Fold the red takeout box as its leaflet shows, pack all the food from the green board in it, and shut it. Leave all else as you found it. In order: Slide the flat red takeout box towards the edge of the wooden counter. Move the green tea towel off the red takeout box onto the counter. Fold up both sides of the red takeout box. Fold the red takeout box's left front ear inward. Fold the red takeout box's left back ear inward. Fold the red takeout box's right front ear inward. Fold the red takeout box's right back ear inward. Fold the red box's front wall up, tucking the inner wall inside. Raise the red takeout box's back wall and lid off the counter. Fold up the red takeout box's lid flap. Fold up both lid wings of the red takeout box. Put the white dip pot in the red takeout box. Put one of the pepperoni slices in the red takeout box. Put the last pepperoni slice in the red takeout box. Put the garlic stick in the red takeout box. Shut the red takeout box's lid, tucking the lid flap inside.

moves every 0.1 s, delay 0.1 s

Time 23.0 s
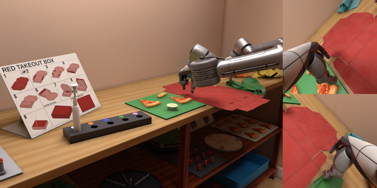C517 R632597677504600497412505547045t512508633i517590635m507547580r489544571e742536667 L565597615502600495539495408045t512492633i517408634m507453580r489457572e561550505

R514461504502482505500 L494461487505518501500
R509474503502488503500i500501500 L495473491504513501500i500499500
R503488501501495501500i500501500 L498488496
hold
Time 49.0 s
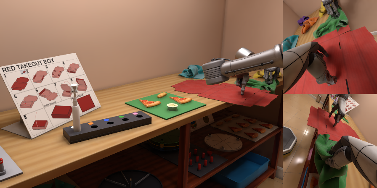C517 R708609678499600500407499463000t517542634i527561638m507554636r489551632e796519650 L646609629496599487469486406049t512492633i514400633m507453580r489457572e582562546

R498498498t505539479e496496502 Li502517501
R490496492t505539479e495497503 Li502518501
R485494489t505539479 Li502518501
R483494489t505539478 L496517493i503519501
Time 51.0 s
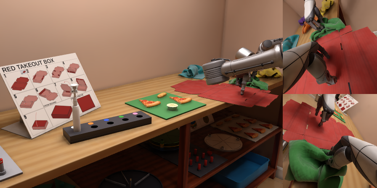C517 R676608683500600500407500462000t517542634i526555636m507554637r489551631e773529663 L646609630495599487470486406045t512492633i516408634m507453580r489457572e582562546

Rt505540479 Li503521499
Rt505540479
Rt505539479
Rt503527487i495485493m499493495r500507501 Li503520499
Rt499502497i499505499m500511500r500514501
Rt497484500i500516499m500518500r500523500
Rt497480501i500519500m500516499r500518499 Li502519500
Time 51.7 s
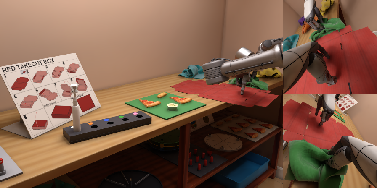C517 R676608683500600500407500462001t517543633i525560636m507560636r489560632e773529663 L646609630495599487470486406045t512492633i517408634m507453580r489457572e582562546

Rt497482501i500517500m500514499r500513499
Rt499493500i500507499m500507499r500511499 Li501512501
Rt500499500i500501499m500503500r500509500 Li501511501
Rt500501500 Li502509501
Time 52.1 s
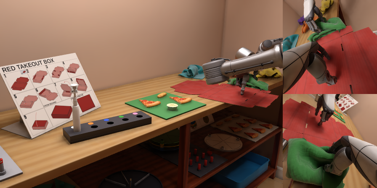C517 R675608683500600500407500462037t514524634i525577635m507577635r489579630e773529663 L646609630495599486470485406042t512492633i517414635m507453580r489457572e582562546

Li502507501
R499497499r500501500 Li502506500
R499484499r500499500 Li501505500
R499470499r500498501 Li501504501
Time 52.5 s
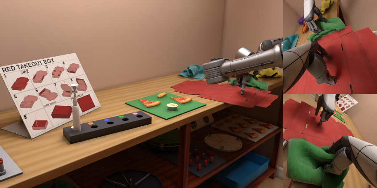C517 R675607683500600500407500462036t514524634i525576635m507576635r489582631e773528662 L646609630495599486470485406043t512492633i517413635m507453580r489457572e582562546

R500464499r500496501 Li501502501
R499463499r500496500 Li501501501
R499464500r500497500 L497518493i501500501
R499467500
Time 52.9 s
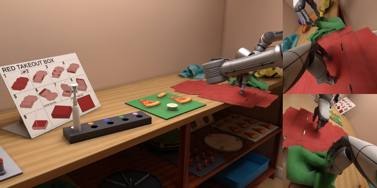C517 R675591683500600500407500462036t514525634i525576635m507576635r489578631e776521661 L646609630495599486470485406043t512492633i517412634m507453580r489457572e582562546

R499480499 Li501499502
R499493500 Li501498502
R499499500 Li501497502
Li501496502
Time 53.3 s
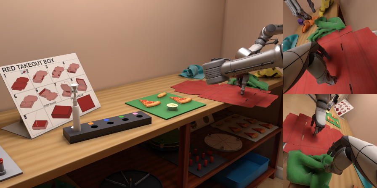C517 R675584683500600500407500462036t514525634i525576635m507576635r489577631e776519661 L646609630495599486470485406043t512492633i517412634m507453580r489457572e582562546

Li501495501
L497517494i501494501
R499501500 Li500493501
R498501500 Li500492501
L498517495
R499500500 Li500491501
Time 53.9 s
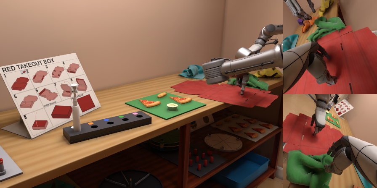C517 R675584683500600500407500462036t514525634i525577635m507576635r489577631e776519661 L646609629495599486470485406044t512492633i517411635m507453580r489457572e582561546

Li500490500
Li500489500
Rt500499500i500502501 Li500488500
Rt499492502i499511503m499491496r500494498 Li500488500
Rt497480502i496523502m499474475r499479485 Li500487500
Rt496472500i495528499m500474459r500468464
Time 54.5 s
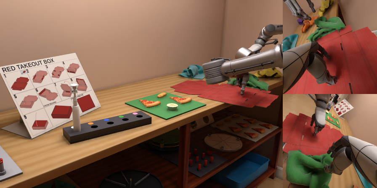C517 R675584683500600500407500462045t513515636i523590638m505563626r488567626e776519661 L646609629495599485470485406044t512492633i517410634m507453580r489457572e582561546

Rt496475497i494522496m502485459r500475451 Li500486500
Ri495512497m501496473r501490463 Li500485500
Rm500499489r500501482
Rm500500495r501501492 Li500484500
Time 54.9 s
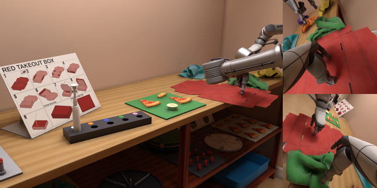C517 R675584683500600500407500462073t509490633i517613634m507547583r489543576e776519661 L645609629495599485470485406044t512492633i517410634m507453580r489457572e582561546

hold
R500500498t501503500i500494501 Li499483499
R505502490499498501500t501507501i500491502r500500499
R509503481498495503500t502509501i500489501e512497495 L498516496i499482499
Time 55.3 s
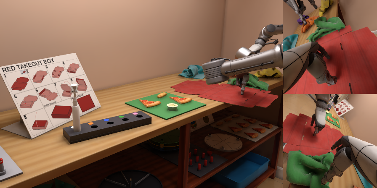C517 R676584681499600499408499461067t509494634i516607635m507548581r490544572e777519661 L645609629495599486469485406045t512492633i516409635m507453580r489457572e582561546

R511504477498494503500t502510500i500490500e514497494 Li499481499
R512504477498494503500t502510500i500490498e513497494
R512504477498494503500t502510497i500491495 Li500481498
R511505477497494503500t502510494i500491492
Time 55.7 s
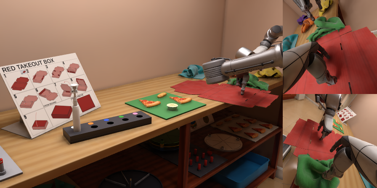C517 R681586671494600497412493453046t512507633i517592633m507548581r489544572e784517658 L645609629495599485469485406045t512492633i516408635m507453580r489457572e582561546

R511505477497493503500t503510491i500491490 Li500481498
R512504477497493503500i500496495 Li500481498
R512504477497494503500t501503496i500497497 Li500480498
R511504477498494503500t501502497
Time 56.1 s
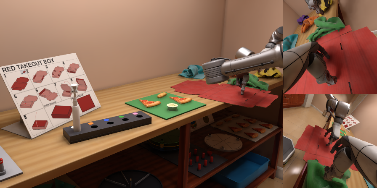C517 R686588660490599493418487445032t514517624i517584625m507548581r489544572e789517655 L645609629495599485469485406045t512492633i516408635m507453580r489457572e581561546

R511504477498494503500
R511504477497494503500t500504502i501495499m500499499r500500499
R510506478497494503500t500499501i500500499 Li500479498
R509507482497495503500t500500501i500499500 Li500479497
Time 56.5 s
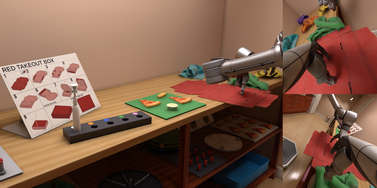C517 R691589650486598489424482438028t514520624i517580623m507547580r489544571e794516652 L645609629495599485469485406045t512492633i516408635m507453580r489457572e581561546

R506510487497497503500t500500498i499502500
R503512491496498504500r500500501
R502514494496499504500m500500501e500507501 Li499479498
R501516496496500504500e498506502 Li499479498
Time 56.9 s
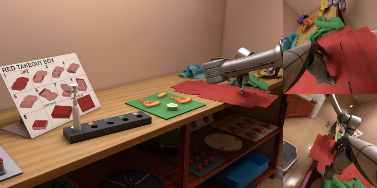C517 R693594645480597483427474437029t515520622i516582623m507547580r489544572e795518651 L645609629495599485469484406045t512492633i516407634m507453580r489457572e582561546

R500516496496500504500e499511502
R500516496496500504500e499513502 Li499478498
R501516496496500504500
R500515496496500504500
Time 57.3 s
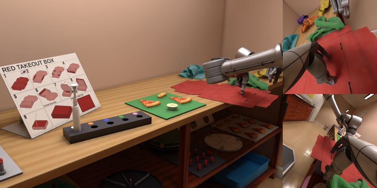C517 R693601643474594478429466438029t515520622i516582623m507547581r489544572e795523652 L645609628495599485469484406045t512492633i516407635m507453580r489457572e582561546

R500509498 Li500478497
hold
L498516498i500477497
hold
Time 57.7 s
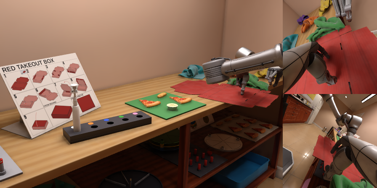C517 R693603642472593476430463439029t515520622i516582623m507547581r489544572e795525652 L645609628495599485469485406046t512492633i516406635m507453580r489457572e582561546

R500502500500500501500
R502512499499500502500
R505523497497499503500 Li500478496
R504529498
R500528500498500501500
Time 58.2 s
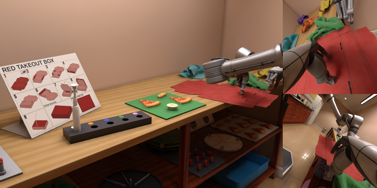C517 R694610641470591473431460440029t515520622i516582623m507547581r489544572e795531652 L645609628495599485469485406046t512492633i516406634m507453580r489457572e581561546

R492517500499500501500 L499515498i499479497
R485505500
R481500500e488505507
R482499500501500499500e486501508
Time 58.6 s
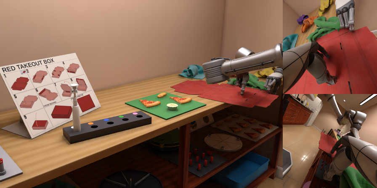C517 R690616641469591472432458440029t515520622i516582623m507547581r489544572e791536654 L645609628495599485469484406046t512492633i516406634m507453580r489457572e582561546

R488498499506500494500
R494496498510500488500 Li500479498
R497493498512500486500 Li500479498
R497493499513500486500 Li500480498
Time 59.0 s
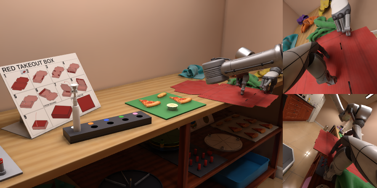C517 R686615641480596481428472436029t515519622i516582623m507547581r489544572e785530657 L645609628495599485469484406046t512492633i516406634m507453580r489457572e581561546

R496493500513500486500
R495493501512501486500
R493491503512501487500
R491489505510500489500 Li499481498
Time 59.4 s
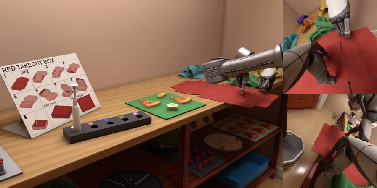C517 R685612641501600499425500434029t514519622i516582623m507547581r489544572e779523660 L645609628495599485469484406046t512492633i516406634m507453580r489457572e581561546

R488488509506500494500
R485487512
R482491514e483496506
R481496516e482500506 Li500481498
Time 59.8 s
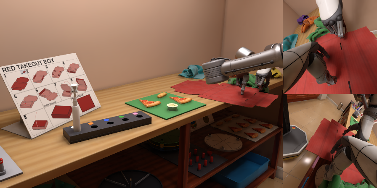C517 R680607646508599507425510435029t515520622i516582623m507547581r489544572e773522662 L645609628495599485469484406046t512492633i516406634m507453580r489457572e582561546

R481502516t500500499
R481506514501499500500 Li502484499
R486507510m500501500 Li504486499
Rt501504501m500501501 Li505488499
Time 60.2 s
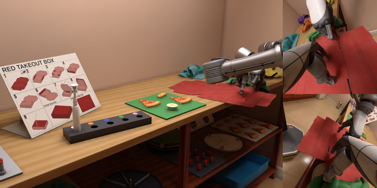C517 R674607652509599507424511436032t514516621i516582623m506546579r489544572e767524664 L644609629494599486471485406049t512492633i513400634m507453580r489457572e581561546

Rt501505501 Li506490499
Rt501506502m501501503 Li506492500
Li507493500
Rt501507502 Li508494500
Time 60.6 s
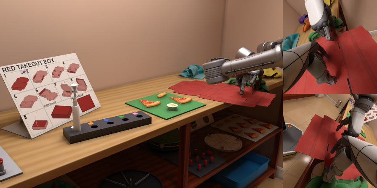C517 R673607652509599507423512437032t514517621i516582623m507547579r489544572e767524664 L645609629494599486471485405049t512492633i513401634m507453580r489457572e581561546

Rt501507502m500502503 Li508495501
R499502500497495504500t501507502 Li509496501
R503496500493495508500t501508501m500501503 L502516497i509497501
R504493501491495511500 Li509498501
R503491501490496512500 L503516495i508499502
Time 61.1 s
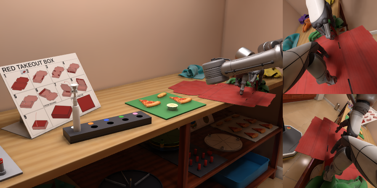C517 R674606652502600501424502435029t515520623i516582623m507548582r489544572e772524663 L644609629494599486472485405048t512492633i515402634m507453580r489457572e581561546

R503493502490497512500m500499499 Li508499502
R502495502490498511500t500501500m500499498 Li507500502
R501497502490499511500
R500497502490499511500t500499499 Li507501502
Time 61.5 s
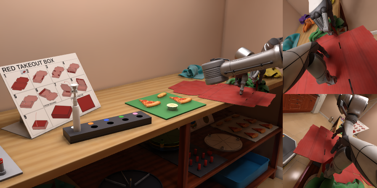C517 R674603652485598487427480435025t515524623i516582623m507547581r489544572e777528661 L644609630495599486472485405048t512492633i516402634m507453580r489457572e581561546

R495500505494500507500t500498499e495511501 Li507502502
R487504509499500501500t500497499 Li507502501
R483508509504500494500t499496500 Li508503501
R484513508508500490500 Li508504501
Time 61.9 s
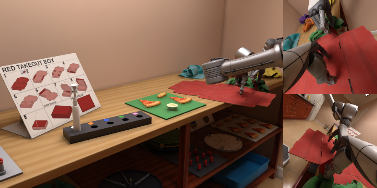C517 R670604655479596481429471436026t515522622i516582623m507547580r489544572e773531662 L644609630494599486472485405047t512492633i516403634m507453580r489457572e582561546

R487515506511500488500t499496500
R490517505512500488500t499496501 Li507505502
R493514504509500492500t499495501 Li507506502
Rt499495502
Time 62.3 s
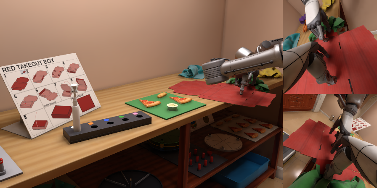C517 R666610658496600495426493433027t515521621i516582623m507547580r489544572e764529665 L644609630494599486472485405048t512492633i516402634m507453580r489457572e582561546

Rt499495502 Li507508502
Rt499495503 Li508509502
Rt499494503
Li507510502
